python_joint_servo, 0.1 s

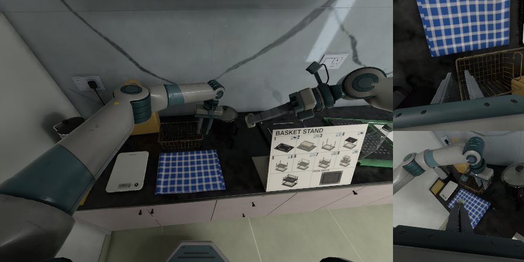R joints 107 73 -103 125 126 -44 10, 503 -197 1204, 17 79 -59, 54 -58 -61, 3. L joints 85 -2 -99 58 86 -88 -115, 687 -37 955, -2 17 -99, -8 98 17, 36. Torso joints 804. Base. Head 0 46. Camera 137 -3 1531, 69 0 -72, 0 -100 0
right.servo_j([1.861, 1.280, -1.790, 2.190, 2.204, -0.763, 0.171])
right.gripper.move(0.003)
left.servo_j([1.475, -0.032, -1.730, 1.017, 1.497, -1.542, -2.000])
left.gripper.move(0.036)
torso.move(0.804)
base.move(0.000, 0.000, 0.000)
head.move(-0.001, 0.801)

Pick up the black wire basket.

right.servo_j([1.861, 1.279, -1.790, 2.190, 2.203, -0.762, 0.171])
right.gripper.move(0.000)
left.servo_j([1.416, -0.027, -1.749, 0.996, 1.456, -1.494, -2.011])
head.move(-0.003, 0.801)
